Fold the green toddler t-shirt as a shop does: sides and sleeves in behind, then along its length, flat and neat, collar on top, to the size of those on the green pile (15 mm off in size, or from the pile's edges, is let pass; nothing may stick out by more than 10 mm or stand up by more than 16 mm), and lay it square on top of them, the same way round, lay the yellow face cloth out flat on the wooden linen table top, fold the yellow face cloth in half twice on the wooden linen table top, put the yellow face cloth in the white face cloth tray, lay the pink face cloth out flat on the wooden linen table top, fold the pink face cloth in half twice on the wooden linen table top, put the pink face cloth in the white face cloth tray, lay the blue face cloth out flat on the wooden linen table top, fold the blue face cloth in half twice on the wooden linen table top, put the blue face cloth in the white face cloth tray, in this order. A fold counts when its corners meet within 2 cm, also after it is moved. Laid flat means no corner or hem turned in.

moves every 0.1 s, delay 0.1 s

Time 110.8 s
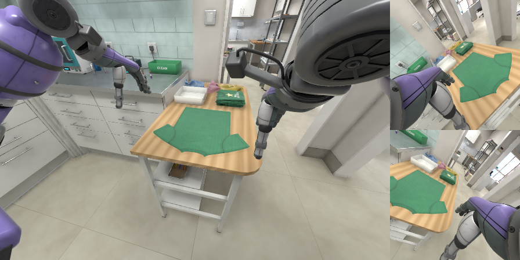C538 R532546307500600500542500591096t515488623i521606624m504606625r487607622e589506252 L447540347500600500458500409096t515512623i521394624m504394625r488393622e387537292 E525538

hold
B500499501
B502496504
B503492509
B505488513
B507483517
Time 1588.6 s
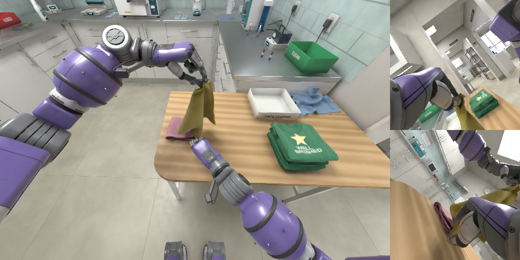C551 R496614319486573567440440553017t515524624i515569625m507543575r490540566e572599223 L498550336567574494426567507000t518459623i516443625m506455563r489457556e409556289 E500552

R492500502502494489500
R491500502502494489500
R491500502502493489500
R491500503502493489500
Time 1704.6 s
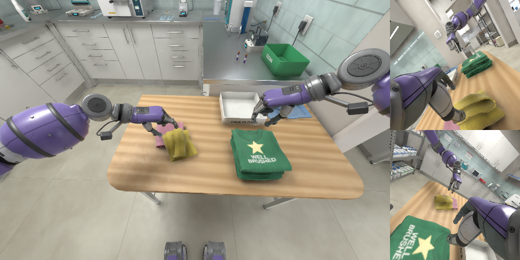C551 R549578322487599503405486526016t515525624i515569626m507544574r490540566e616529253 L467596328541591510412542478038t515490624i515417625m506456574r490460566e383556262 E500552

L495508499503500489500
L495508499503500490500
L496507500503500491500e502511492
L497506499502500492500
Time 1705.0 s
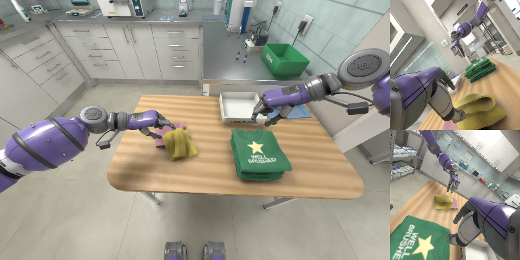C551 R549578322487599503405486526016t515525624i515569626m507544574r490540566e616529253 L465599327556582514421558480037t515489624i515417625m506456574r490460566e383563256 E500552

L499503499501500495500
hold
hold
hold
L497503501501500498500i500501500
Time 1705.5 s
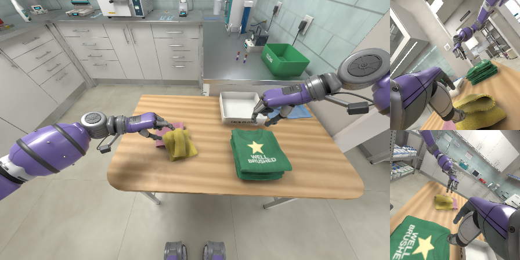C551 R549578322487599503405486526016t515525624i515569626m507544574r490540566e616529253 L465600327559579515424561480037t515489624i515417625m506456574r490460566e384564255 E500552

L495506501501500495500t500492500i500508500m500500499r500500499
L494508501501500494500t500498500i500502500m500500501r500500501
L494507501502499494500t500496500i500505500m500500501r500500501
L494507501502499494500t500497500i500505500
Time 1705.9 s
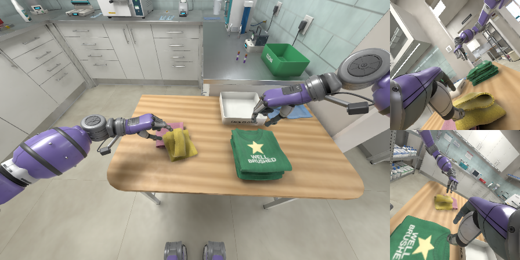C551 R549578322487599503405486526016t515525624i515569626m507544574r490540566e616529253 L464602327564576516427566481031t515485624i515422625m506456574r490460565e385567253 E500552

L494508501501500495500i500505500
L494508501501500495500t500496500i500505500e509514496
L494507502502500494500t500496500i500505500e510515495
L495508501502500494500t500496500i500505500e511515496
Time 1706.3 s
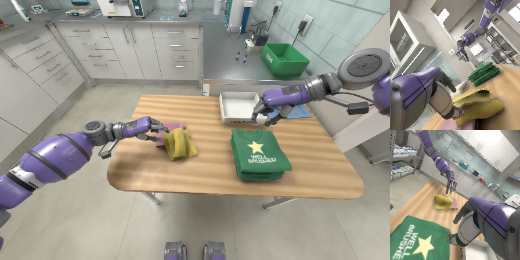C551 R549578322487599503405486526016t515525624i515569626m507544574r490540566e616529253 L461604328569570518432571482025t515482624i515427625m506456575r490460566e387572252 E500552

L496507501501500495500t500496500i500505500e511513497
L501507502501500497500t500496500e510511499
L506506503t500496500e509509502
L510505504500500500500
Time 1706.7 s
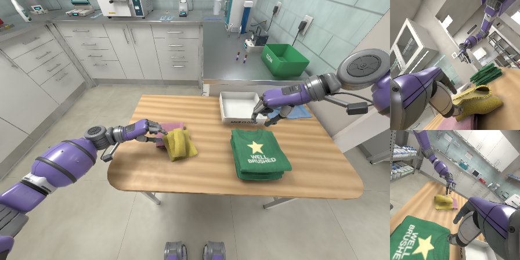C551 R549578322487599504405486526016t515525624i515569626m507544574r490540566e616529253 L460607329574564520438576484018t515477624i515433625m506456575r490460566e392578250 E500552

L510504504t500494498i500508498m500500498r500500498
L509503503t500498500i500501500m500500499r500500499
L508503503t500498500i500502500
L508502503t501494499i501505499m500500499r500500499
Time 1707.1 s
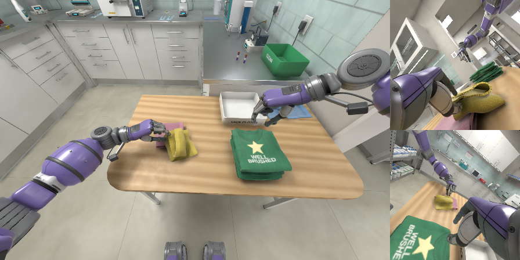C551 R549578322487599503405486526016t515525624i515569626m507544574r490540566e616529253 L464609330574564520438577484010t515472623i515437625m506456573r490460565e394580252 E500552

L508501503t500501500i499500500m500500501r500500501
L508500503t499501501i499497501
L507500502t499503501
L505501502i500498500
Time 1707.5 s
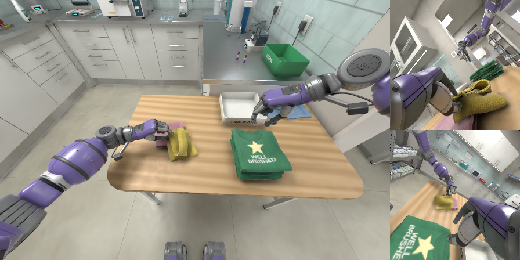C551 R549578322487599503405486526016t515525624i515569626m507544574r490540566e616529253 L467610331574564519438576484010t515471624i515437625m506457574r490460566e396581253 E500552

hold
hold
hold
hold
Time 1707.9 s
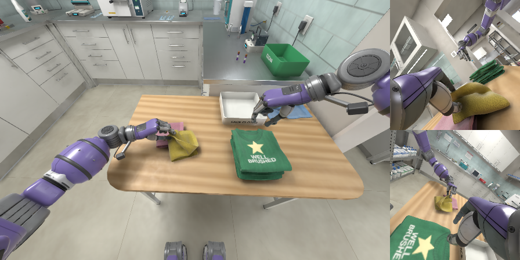C551 R549578322487599503405486526016t515525624i515569626m507544574r490540566e616529253 L469610332574564520438576484011t515472624i515435625m506456574r490460566e397581254 E500552

hold
hold
hold
hold
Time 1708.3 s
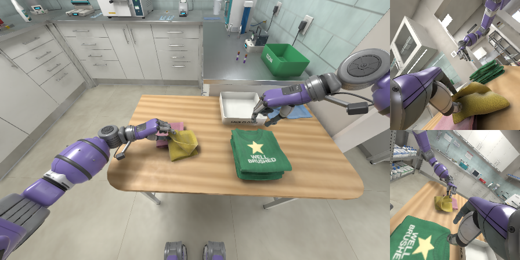C551 R549578322487599503405486526016t515525624i515569626m507544574r490540566e616529253 L469610332574564520438576484011t515472624i515435625m506456574r490460566e397581254 E500552

hold
hold
hold
hold
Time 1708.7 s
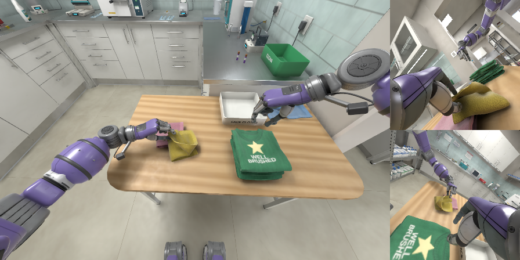C551 R549578322487599503405486526016t515525624i515569626m507544574r490540566e616529253 L469610332574564520438576484011t515472624i515435625m506456574r490460566e397581254 E500552

hold
hold
hold
hold
Lt500500501
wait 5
Lt500501499
hold
hold
hold
hold
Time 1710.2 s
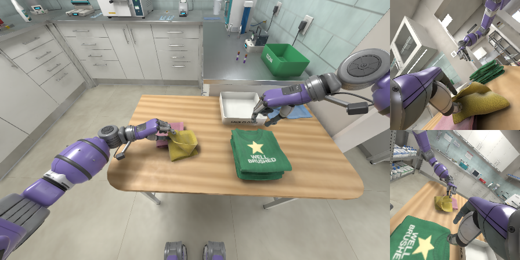C551 R549578322487599503405486526016t515525624i515569626m507544574r490540566e616529253 L469610332574564520438576484011t515471624i515435625m506456574r490460566e397581254 E500552

hold
hold
hold
Lt501500500
hold
Lt500499500
hold
hold
hold
hold
Lt500500501
hold
hold
Lt500501500
hold
hold
hold
hold
hold
hold
hold
Lt500500499
hold
hold
hold
hold
hold
hold
hold
Lt499500501
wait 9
Lt501500500
hold
hold
hold
hold
Lt500500499
hold
hold
hold
hold
hold
Lt499501501
hold
L501499500
L502497500t500495499i500505499m500500499r500500499
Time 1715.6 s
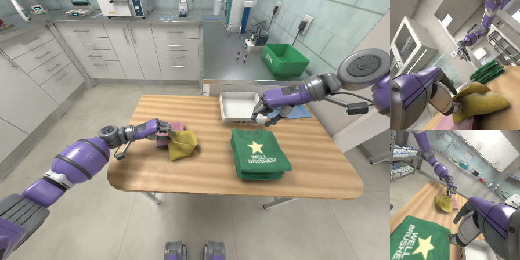C551 R549578322487599503405486526016t515525624i515569626m507544574r490540566e616529253 L469610332574564520438576484012t515472625i515435625m506456574r490460566e397581254 E500552

L503496501t500499500i500499500m499500500r500499500
L504496501t501495499i501503500m500500499r500500499
L504497501t500500501i499498501m500500501r500500501
Lt500499500i499499500
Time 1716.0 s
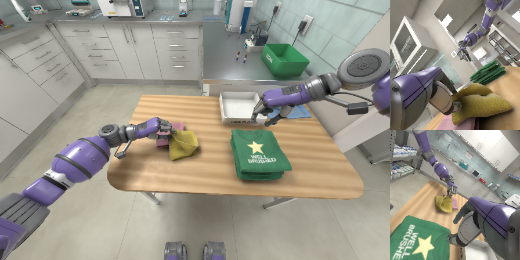C551 R549578322487599503405486526016t515525624i515569626m507544574r490540566e616529253 L470608332574565520438576484007t515469624i516437625m506456574r490460566e397581254 E500552

L500500500t500495499i500504499m500500499r500500499
L499501500t501489497i502510497m500500497r500500497
L498502500t501489497i502511497
Lm500500497r500500497
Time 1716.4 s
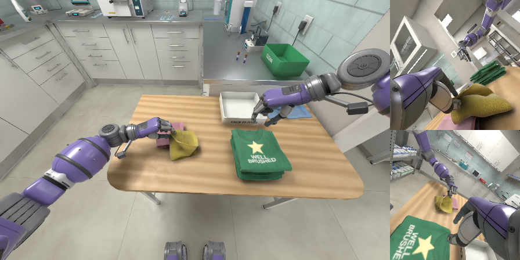C551 R549578322487599503405486526016t515525624i515569626m507544574r490540566e616529253 L470608332574565520438576484000t515462623i516443623m506456572r490460564e397581254 E500552

L499502499m500500497r500500497
L499502499t500495499m500500497r500500497
Li500505499m500500497r500500497
L499501500m500500497r500499497
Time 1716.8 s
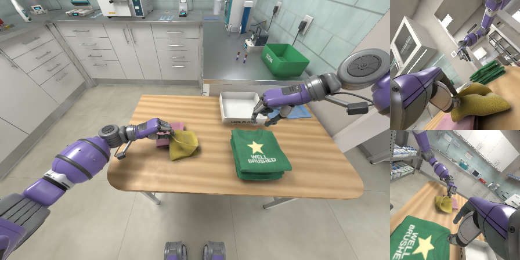C551 R549578322487599503405486526016t515525624i515569626m507544574r490540566e616529253 L469609332574564520438576484000t516461623i517444623m506456569r490460561e397581254 E500552

Lt501494498i501506498m500500497
Lt501493498i501507498m500500497r500499498
Lm500500497r500499498
hold
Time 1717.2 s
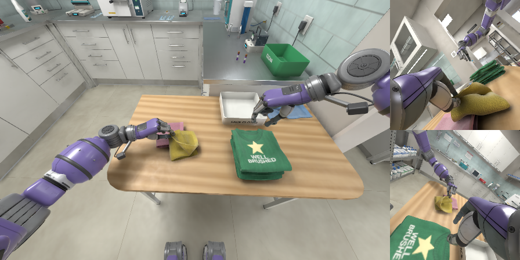C551 R549578322487599503405486526016t515525624i515569626m507544574r490540566e616529253 L469609332574564520438576484000t515461623i516444624m507456565r490458558e397581254 E500552

Lt501492498m500499498r500499499
hold
Li501507498
L500499500499500501500t501492497
L501497501499500503500i502508497
L502495501499500506500
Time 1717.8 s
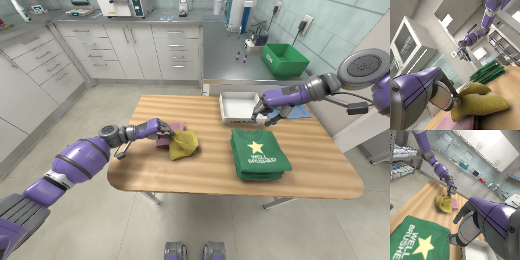C551 R549578322487599503405486526016t515525624i515569626m507544574r490540566e616529253 L469609332574565519437576483000t515460623i516444624m507455563r490457556e397581254 E500552

L503495501498500509500i501508497
L504494502497500510500
L505493502497500511500
L505492502497500511500
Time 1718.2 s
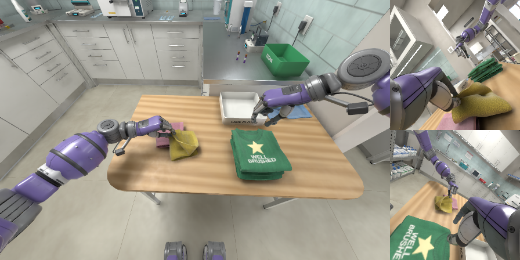C551 R549578322487599503405486526016t515525624i515569626m507544574r490540566e616529253 L470608332566573517429568481000t515461623i516445624m507455563r490457556e394577256 E500552

L505493502497501512500t501491497
L506494502496501513500e493478517
L507495503496500515500
L508497503496500515500
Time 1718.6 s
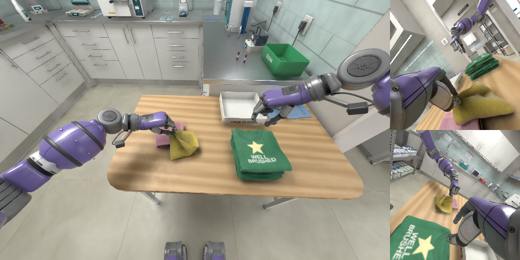C551 R549578322487599503405486526016t515525624i515569626m507544574r490540566e616529253 L472605333553584513419554479000t515461623i516445624m507455563r490457556e391570261 E500552

L508497503496500516500
L509498503496500516500
L509498503496500516500
L510498503495500516500
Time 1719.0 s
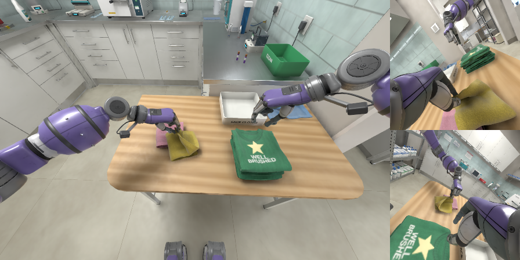C551 R549578322487599503405486526016t515525624i515569626m507544574r490540566e616529254 L474605334533594508409534476000t515461623i516445624m507455563r490457556e391562270 E500552

L510498503495500517500
L510499503496500517500
L510500503496500517500
L510500504496500517500e521486525
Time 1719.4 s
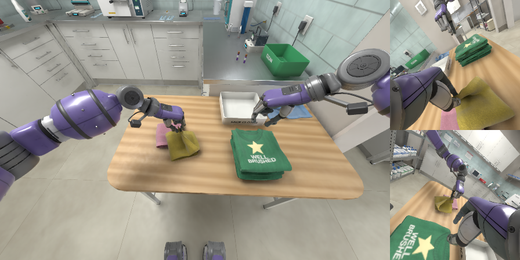C551 R549578322487599503405486526016t515525624i515569626m507544574r490540566e616529253 L478604335510599502404510475000t516461623i516445624m507455563r490457556e396557279 E500552

L510501504496500517500
L509503504496500517500
L510505503495500517500
L510506503496500516500
